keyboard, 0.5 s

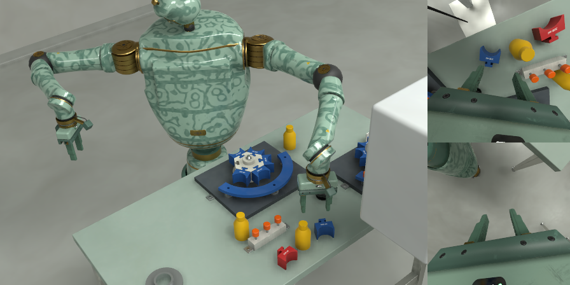R -574 1095 1477, 0 100 0, -19 -1 -98, 47. L 213 1150 1187, -2 100 0, -100 -2 -4, 64. Base. Camera 1244, -5 59 80, 100 8 0

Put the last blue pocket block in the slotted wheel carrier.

L> d15 f38 s16 q1
